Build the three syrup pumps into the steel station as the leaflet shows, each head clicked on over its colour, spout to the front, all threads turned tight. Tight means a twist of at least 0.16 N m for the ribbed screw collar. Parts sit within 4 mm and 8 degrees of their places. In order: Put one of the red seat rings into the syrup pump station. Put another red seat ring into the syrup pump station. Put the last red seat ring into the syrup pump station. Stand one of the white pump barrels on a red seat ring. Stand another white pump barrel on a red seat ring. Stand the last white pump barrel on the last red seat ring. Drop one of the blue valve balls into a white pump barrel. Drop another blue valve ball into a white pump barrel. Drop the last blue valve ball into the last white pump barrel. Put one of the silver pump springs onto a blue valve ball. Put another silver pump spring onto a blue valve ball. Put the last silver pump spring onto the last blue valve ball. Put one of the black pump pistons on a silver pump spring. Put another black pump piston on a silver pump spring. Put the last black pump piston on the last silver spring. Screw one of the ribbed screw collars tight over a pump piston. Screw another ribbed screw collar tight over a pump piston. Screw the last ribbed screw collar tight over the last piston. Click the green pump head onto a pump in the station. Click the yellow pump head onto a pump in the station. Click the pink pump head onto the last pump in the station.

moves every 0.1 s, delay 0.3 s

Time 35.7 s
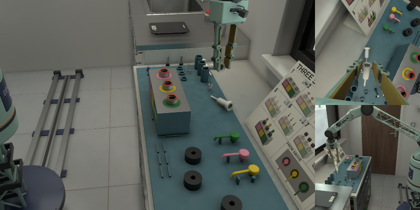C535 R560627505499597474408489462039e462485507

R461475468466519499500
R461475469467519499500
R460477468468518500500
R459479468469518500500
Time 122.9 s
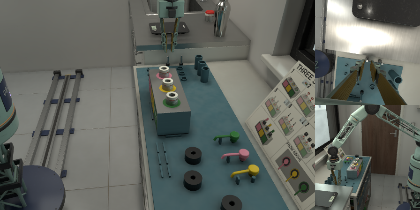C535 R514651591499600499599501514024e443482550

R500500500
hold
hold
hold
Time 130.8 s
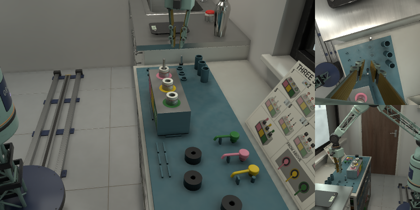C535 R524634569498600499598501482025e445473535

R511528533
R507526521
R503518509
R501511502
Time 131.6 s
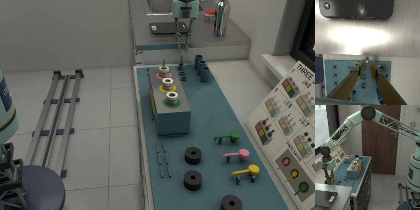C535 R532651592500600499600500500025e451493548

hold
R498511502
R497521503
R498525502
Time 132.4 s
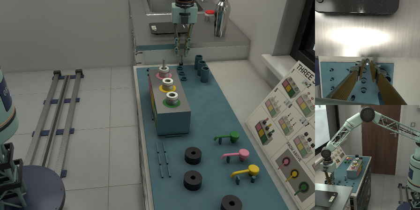C535 R531659592500600500600500500025e453498550

hold
hold
R499499500500500500475
hold
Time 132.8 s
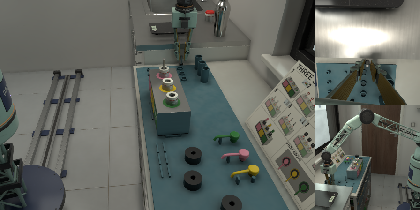C535 R531663592500600500600500500025e454500550

R500500500
hold
hold
hold
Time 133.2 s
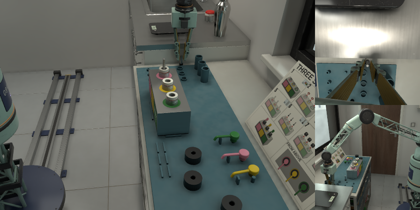C535 R531663592500600500600500500011e454500550

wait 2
R499485496500503500500
R498471489500506500500
R495462476500511500500
R493465464500515501500
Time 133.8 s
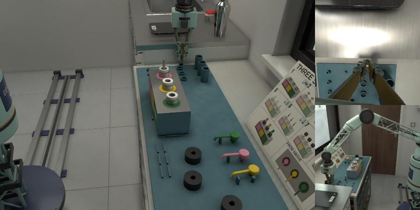C535 R531662592500600500600500499010e453498549

R491468456500517501500
R490470453500519502500
R490474452499520502500
R490475451498520502500
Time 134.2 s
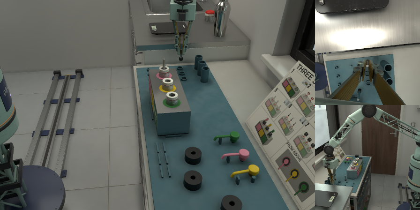C535 R528647581502600501598499481010e448481539

R489475451498520502500
R490477450498521502500
R490478450499522502500
R490479450499522502500
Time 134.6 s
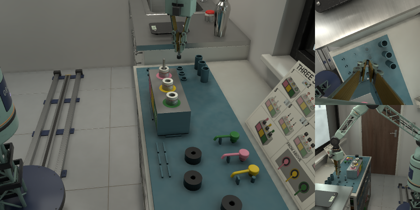C535 R524636560502600501588499453010e444466525

R489480449498521502500
R489481449498521502500
R489482448499521502500
R490482448499521501500
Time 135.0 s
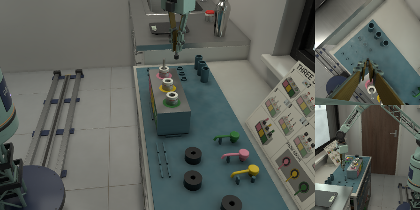C535 R519626538501600502568500427010e439456512

R489484447498520501500
R489485447498519502500
R490488447498518502500
R490492449499517501500
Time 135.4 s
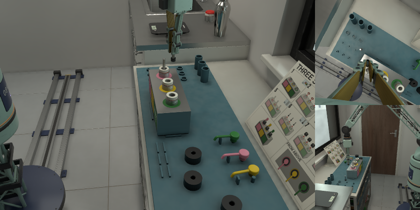C535 R515618516501600502542501409010e433447498

R491500459499513501500
R494508471498509501500
R498511485498505501500
R499509495
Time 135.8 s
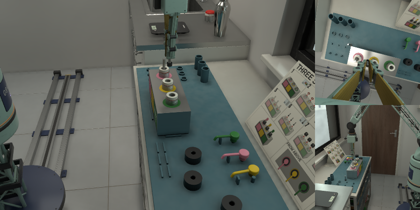C535 R510614494501600502517502402010e430442485

hold
hold
hold
hold
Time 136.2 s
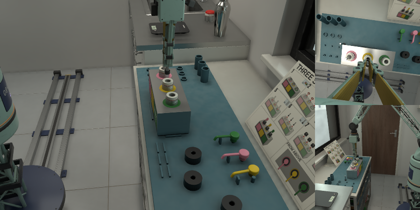C535 R509617489500600501511501401010e432444484

hold
R502509499500500501500
R503518499501500502500
R503522499501500502500
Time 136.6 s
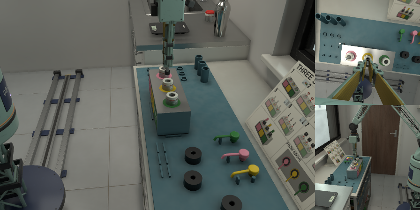C535 R509618489500600500511500401010e432444484

R501518499
R500513500
R500510500
R500504500
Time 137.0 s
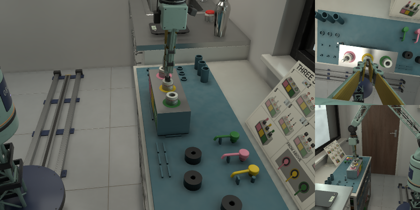C535 R510625488497600501511501401010e438449484

R500501500
hold
hold
R500500500500500500511
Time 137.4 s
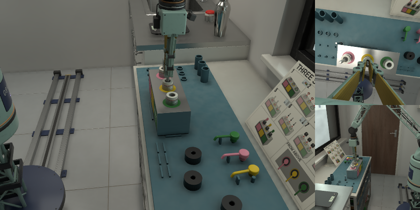C535 R510628488498600501511501401010e439450484

hold
R500499500
hold
hold
hold
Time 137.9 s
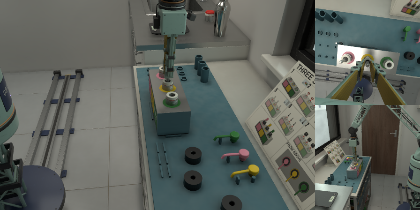C535 R510628488498600501511501401022e439450484

R500487500
R501475503500499500503
R503470515500494500500
R506476530500489500500
R508488543499485500500
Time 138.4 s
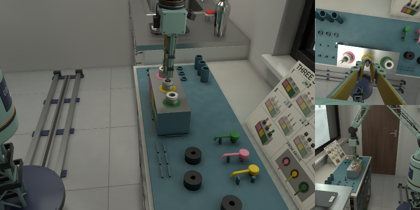C535 R510624488498600501511501401022e435447484

R508499548499484500500
R510511550500483500500
R509516548501482500500
R508519546501481499500
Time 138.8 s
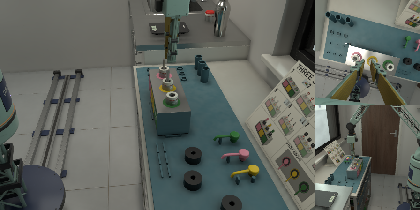C535 R512616502499600500529500404025e433446494

R508524544502481499500
R507529541502482499500
R507534536501483499500
R506540530501484499500
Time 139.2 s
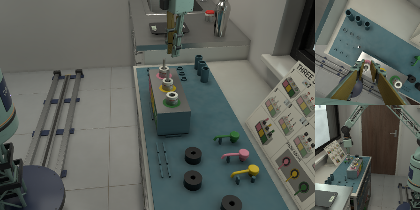C535 R516623523498600499554500416025e439454507

R504543523502485498500
R502537513502489498500
R501528505502493498500
R500518501
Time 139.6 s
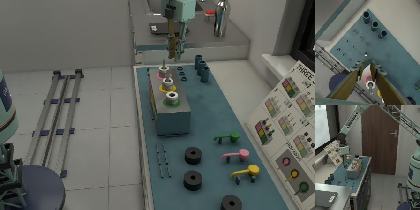C535 R519638537498600498573500432025e447466517

R500510500501499499500
hold
hold
hold
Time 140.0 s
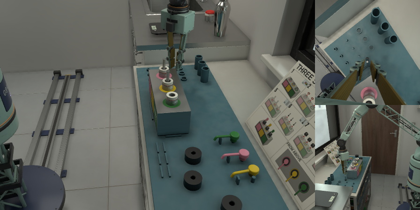C535 R519649540499600499579500439025e450472518

hold
hold
R500511500
R499521500
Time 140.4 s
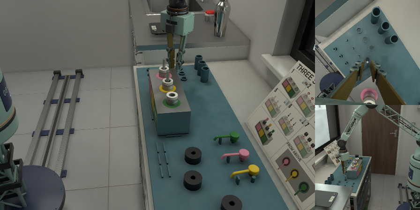C535 R519649540500600500579500439025e450472518

R500524501
R500518501
R500514500501500499500
R500510500
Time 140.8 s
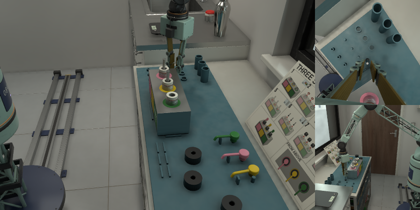C535 R519656540499600500579500439025e453476519

R499503499
R500501500
hold
R500500500500500500475
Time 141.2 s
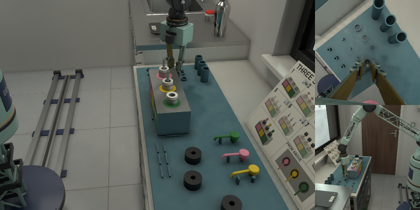C535 R519661540500600500579500439025e455479520

hold
hold
hold
hold
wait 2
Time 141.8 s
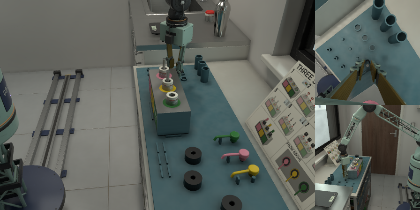C535 R519661540500600500579500439025e455479520

hold
hold
hold
R500486500
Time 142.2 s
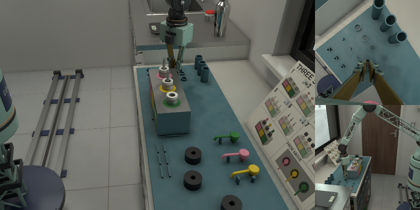C535 R519661540500600500579500439010e455479520

R500471500
R499457498500503500500
R499453496499507501500
R499450489499510502500
R498449481500513502500
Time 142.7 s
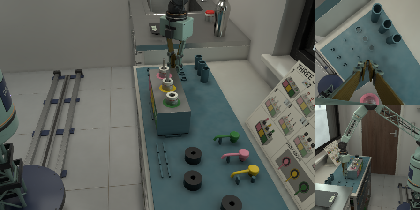C535 R519650540501600501578499438010e450471518

R497454471500515501500
R496458464500515501500
R496465458500516501500
R496471453499517502500
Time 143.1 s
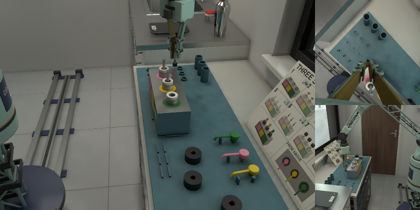C535 R518628532501600501566500424010e440457510

R495476449499517502500
R495480447499517502500
R495485446499517501500
R495489446498516501500
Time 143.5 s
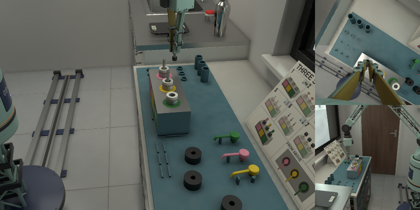C535 R516615512501600501545501411010e433447497

R495494444498516501500
R494498443498516501500
R494503444499515501500
R495508448499513501500
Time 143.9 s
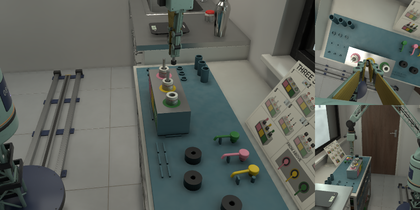C535 R514610489501600501522501402010e430442483

R496515459498510500500
R498519474498508500500
R499516488
R500510496498501500500
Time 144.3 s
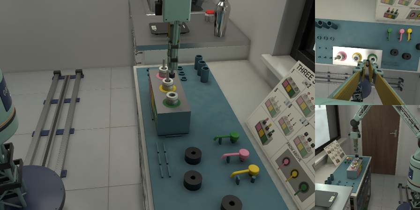C535 R512613467500600502502502400010e431443471

R500505500
R500501501
hold
hold
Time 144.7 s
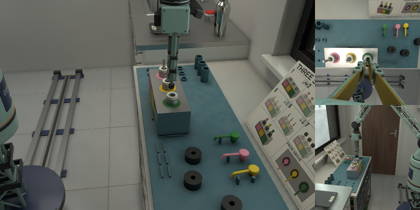C535 R512618464500600500498500400010e433445470

hold
R501509499
R503518499
R503522499
